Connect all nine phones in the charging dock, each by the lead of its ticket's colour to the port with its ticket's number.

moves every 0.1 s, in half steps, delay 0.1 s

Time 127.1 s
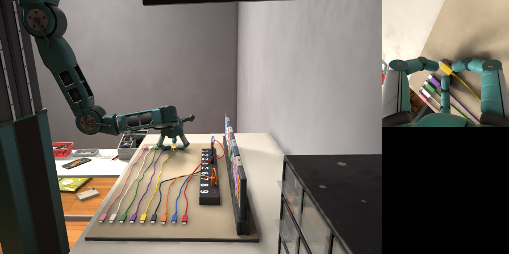C516 R480604540501589545498545411028t500477637i519511636m481511637e412561497

R500502500
hold
hold
R500502500t500506500i496497501m504497501
Rt500510500i491495501m508495501
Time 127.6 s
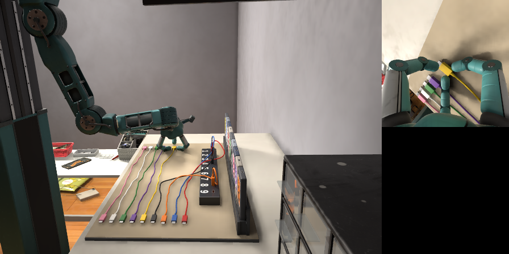C516 R480604540501589545498545411027t500477637i519511636m481511636e412561497

Rt500505497i494496496m506496496
Rt500511492i485491488m515491488
Rt500515487i478487478m523487478
Rt500515489i476486477m525486477
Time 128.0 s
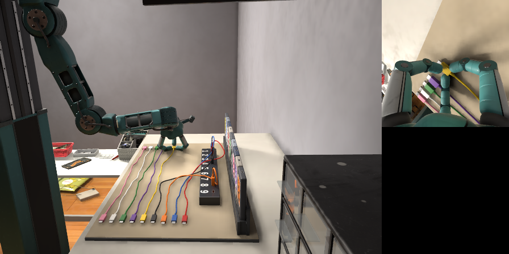C516 R479605540501589545498545411016t500486633i515509636m485509636e412561497

Rt500508496
Rt500501502
Rt500498504
Ri477486478m523487478
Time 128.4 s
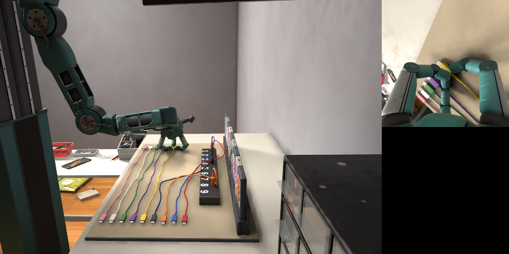C516 R479605540501589545498545411007t500500625i516509636m485509636e412561497

Rt500497502i478487481m522487481
Ri480488482m520488482
Rt500497501i480489484m519489484
hold
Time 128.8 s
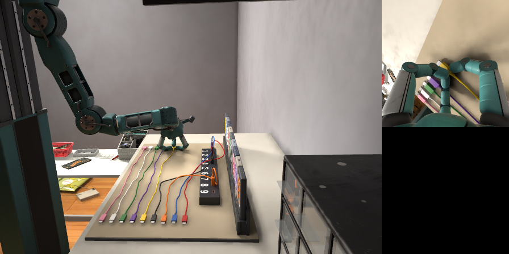C516 R480605540501589545498545411009t500497628i516509636m485509636e412561497

Rt500500499i479488482m521488482
Rt500503497i477487479m523487479
Rt500504497i476486478m524486478
Rt500516495
Rt500516495
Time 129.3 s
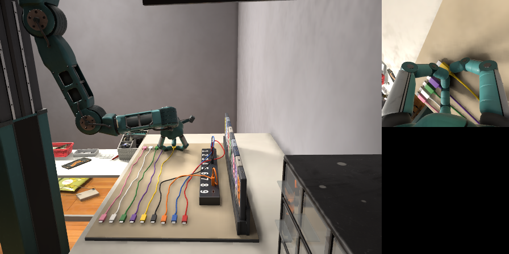C516 R480605540501589545498545411008t500498626i516509636m485509636e412561497

Rt500516493
Rt500516489
Rt500515486
Rt500512488
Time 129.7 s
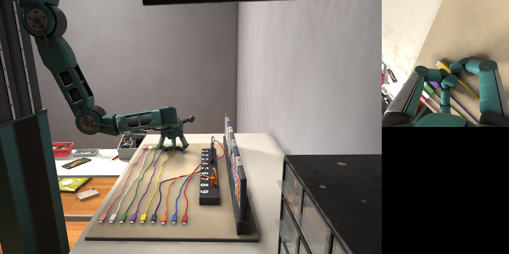C516 R479605540501589545498545411017t500515620i516509636m485509636e412561497

hold
hold
hold
hold
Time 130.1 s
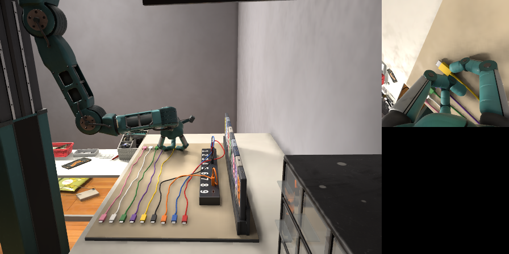C516 R480605540501589545498545411026t500530607i516509636m485509636e412561497

R501474487
R502444473501500496500
R506424460499500478500
R505424456499500459500
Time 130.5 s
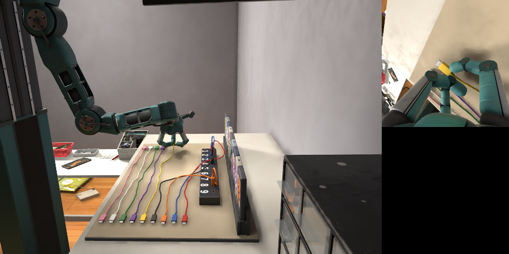C516 R480597536504589545499545411027t500530606i516509636m485509636e412561496

R508434459499500447500
R510446463498500441500
R512458469496500442500
R512464471498500441500
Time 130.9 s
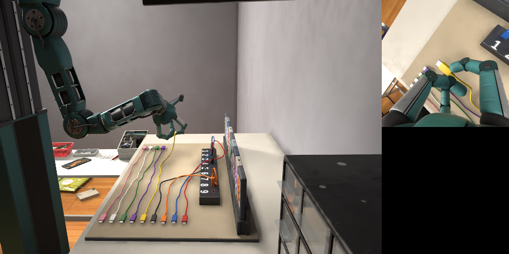C516 R483584528537582543515540410027t500530606i516509636m485509636e403563494

R514470472498500441500
R514474472498500441500
R515476474497500439500
R515478474495498440500
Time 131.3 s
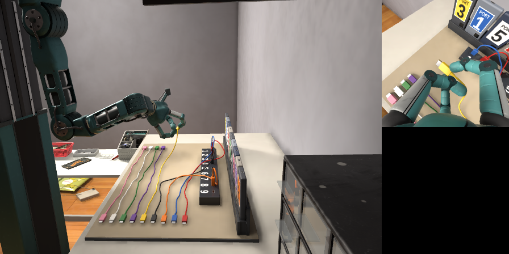C516 R486578522567562541530529409027t500530606i516509636m485509636e392565495

R517482476492496442500
R517484476486496444500
R517488476480496445500
R518488478476496446500
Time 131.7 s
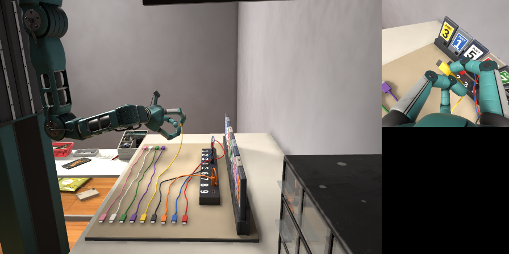C516 R490573517586533540540507408027t500530606i516509636m485509636e385565496

R520490477472496447500
R522492477469498449500
R523494475465500452500
R526496476462504455500
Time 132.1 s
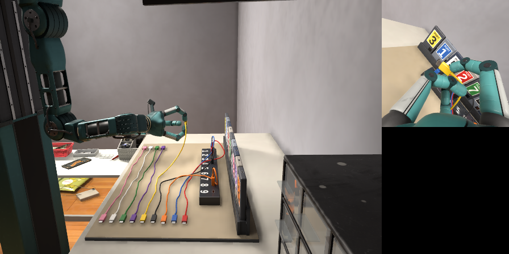C516 R494571512592509537538474412027t500530606i516509636m485509636e385565496

R526498476457508462500
R527500476453510471500
R527502474448512485500
R529506473445516500500
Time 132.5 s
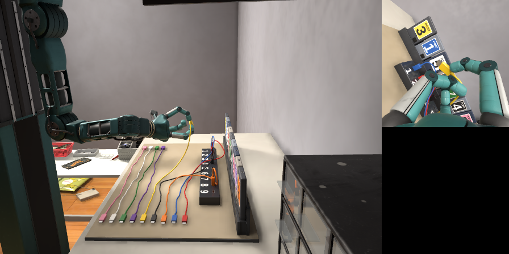C516 R500570507595497532524440424026t500530606i516509636m485509636e387565496

R527508474445518510500
R527512476446518514500
R526516478445516518500
R524520480445514520500
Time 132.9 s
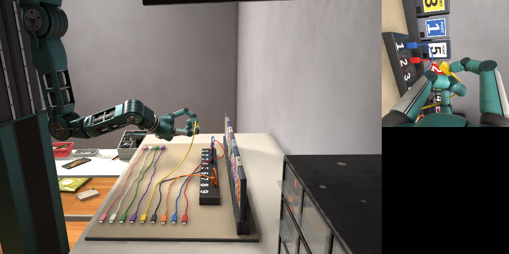C516 R505573501597514519522416450027t500530606i516509636m485508636e389565495

R522522481445512522500
R522530481445510522500
R525540482447508522500
R528552486451506521500
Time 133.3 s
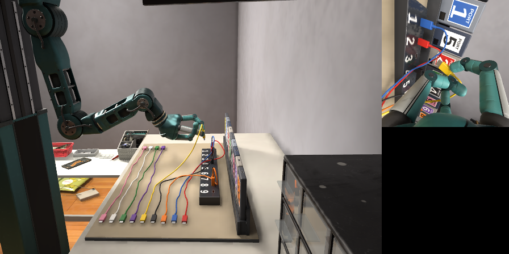C516 R510579497594533503533407482027t500530606i516509636m485508636e397564495

R527562490468504515500
R523564495
R513546495
R507522492
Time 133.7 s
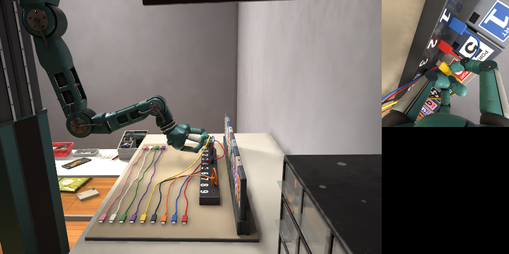C516 R515591495591540494540409499027t500530606i516509636m485508636e404563497

R504506491
R504502491
hold
hold
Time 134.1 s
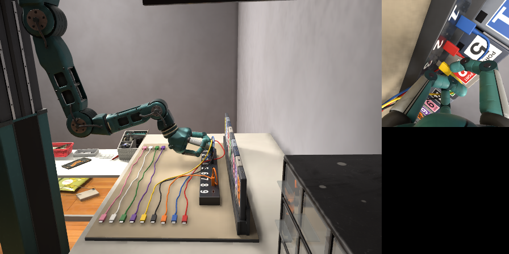C516 R516592493591540495540408499027t500530606i516509636m485508636e405563496

hold
R500502498
R499506496
hold
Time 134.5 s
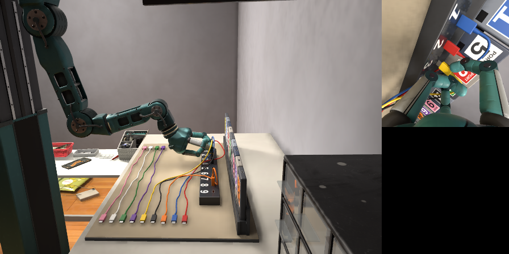C516 R516593493591540495540409498026t500530606i516509636m485508636e405563496

R500506500
R500506500
hold
R498504500
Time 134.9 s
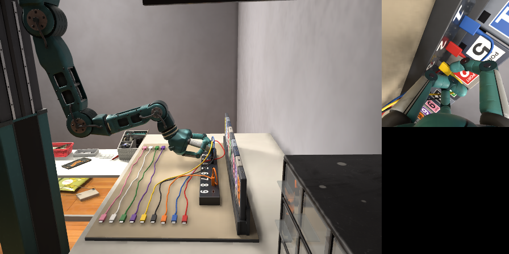C516 R516594493591540494540408498027t500530606i516509636m485508636e405563496

hold
R500502500
R503502497
R502504498
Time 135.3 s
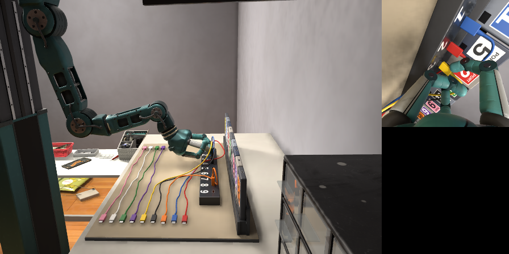C516 R516594493591540494540408498026t500530606i516509636m485508636e405563496

hold
R500506500
R500506500
hold
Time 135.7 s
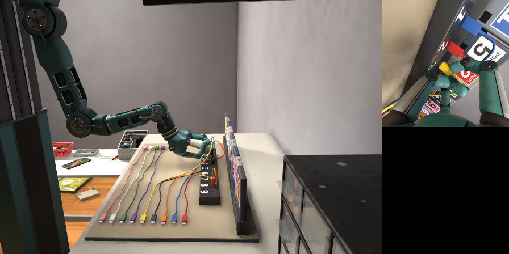C516 R516594493591540494540408498026t500530606i516509636m485508636e405563496

hold
hold
hold
hold
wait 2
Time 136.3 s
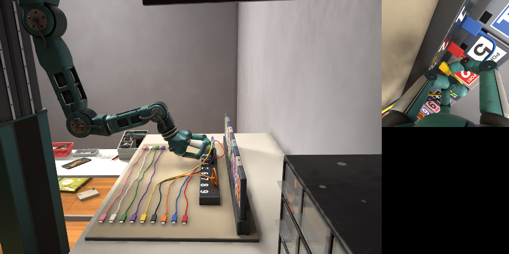C516 R516595493591540494540408498026t500530606i516509636m486508636e405563496

hold
R500504500
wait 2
R500506500500500502500
R500508500
R502510500501500504500
R502512500501500506500
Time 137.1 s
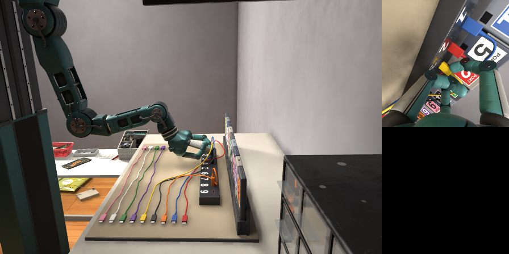C516 R516595493591540494540409498026t500530606i515509636m485508636e405563496

R500514500
R500516500499500504500
R500518500
R500518500
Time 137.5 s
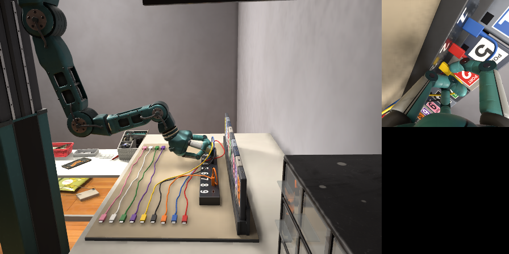C516 R516595493591542494542409499026t500530606i515509636m485508636e406563496

R500516500
R500516500
R500516500
R500518500501500504500
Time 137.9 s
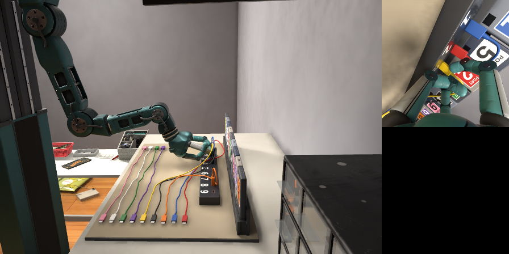C516 R516596493591542494542409499026t500530606i515509636m486508636e406563496

hold
hold
hold
hold
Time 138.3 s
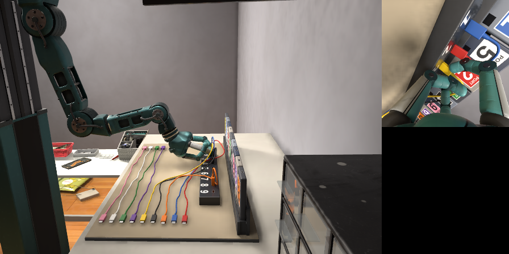C516 R516596493591542494542409498025t500530606i515509636m486508636e406563496

R500508498t500499501i484491488m515491488
R500502498
R500500500
hold
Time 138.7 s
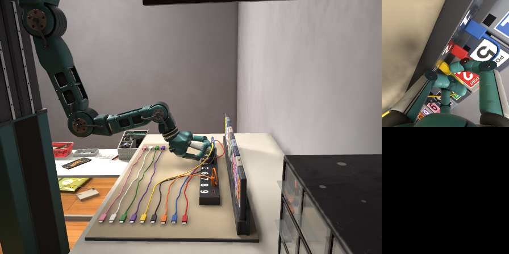C516 R516596493590543494543410498025t500529607i515509636m486508636e406563496

hold
Ri500500499m499500500
Ri499500501m500500501
Rm501500500
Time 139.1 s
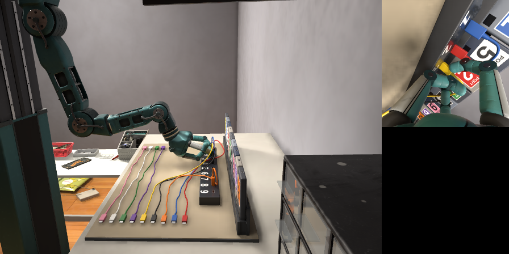C516 R516596493590543494543410498025t500529607i515509636m486508636e406563496

hold
Rm501500500
Rt500499500
hold
hold
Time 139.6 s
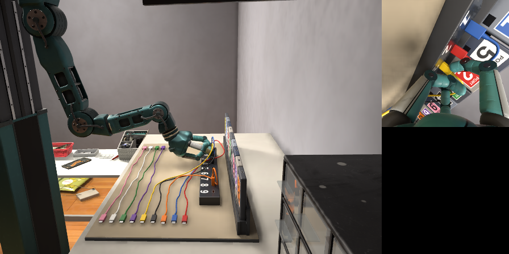C516 R516596493590543494543410498025t500528607i516509638m485508637e406563496

hold
R480496500t500500499i498499501m502499501
R459490501502500500500t500501498
R452478504512508499500t500501498
R460464507522516499500t500501498i498499501m502499501
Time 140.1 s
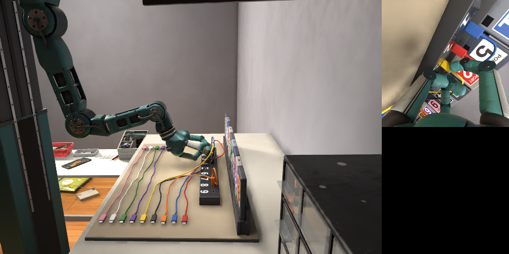C516 R512596493590543495543410498024t500528606i515509639m486508638e402563496

R473464510529522500500i498499500m502499500
R484474510531524501500t500500499i498499501m502499501
R492480512531522501500t500499500i498499501m502499501
R494482511531522503500i498499500m502499500
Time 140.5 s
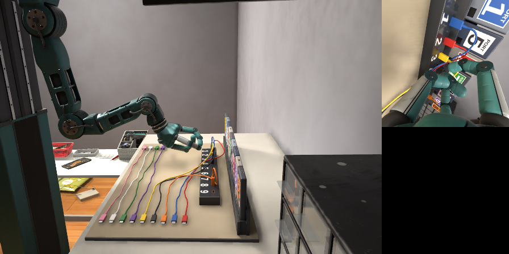C516 R506589495589545490541412476021t500529605i513507639m488507639e398564496

R493484514531522503500t500499500i498499500m502499500
R491486514532522505500t500500499i498499500m502499500
R491490516532520507500i498499501m502499501
R493490516533520509500t500500498i498499500m502499500
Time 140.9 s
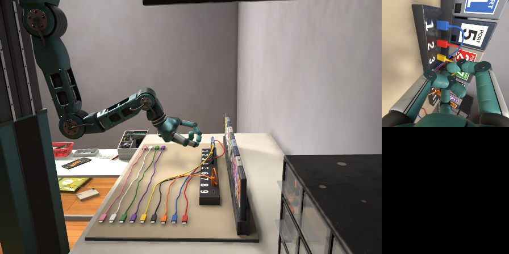C516 R504586497586549487537421451017t500528604i511506640m490506639e398564496

R492492518533518509500i498499500m502499500
R490494521533518511500i498499500m502499500
R487496523532518514500t500501500i498499500m502499500
R487494523532518514500i498499500m502499500
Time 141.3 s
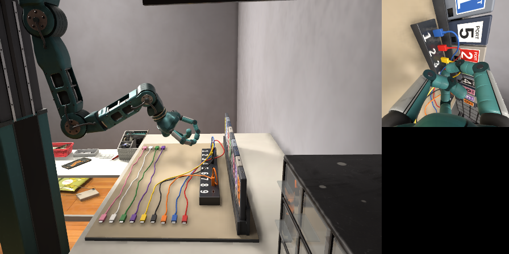C516 R502585501581558488534438429014t500528602i509505640m492504640e400564496

R485496526532518514500t500499499i498499500m502499500
R485496526532516516500t500499500i498499500m501499500
R484498528530514518500i498499500m501499501
R482498529531514520500t500500499i498499501
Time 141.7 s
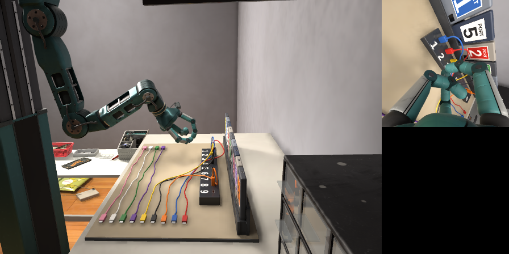C516 R499584507573568492529459413013t500528602i508504641m493504640e401564496

R480498531529514522500i499499501m501500501
R478496531529512522500t500500499m500500501
R476498532529512522500i500500501m500500501
R474498532528510525500t500500501i500500501m500500501
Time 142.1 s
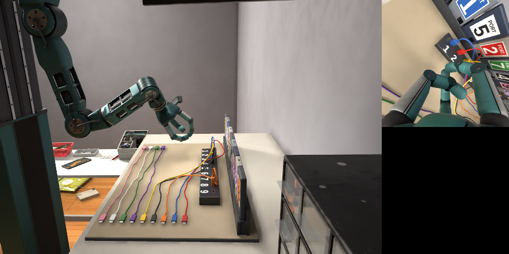C516 R495584512563578499525479405013t500528601i508504643m493504642e403563496

R475496534528510527500t500501502i500500501m500500501
R473496535526508527500i500500501m499500501
R468498533527508529500t500499499i501500501m499500501
R466498534525506529500t500499500i501500501m499501501
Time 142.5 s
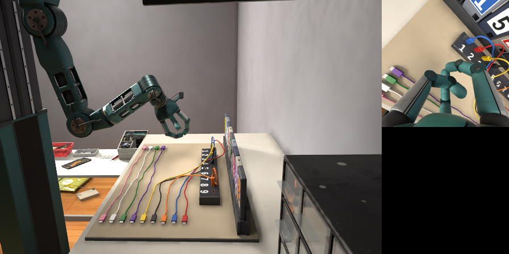C516 R490583520549586512518503402014t500528603i508505644m492504644e405563496

R466498534525506529500t500499500i501500501m499500501
R466498534525506529500t500500499m499500502
R466500532523504532500i501500501
R464504530521504532500t500500499i501501501m499500501
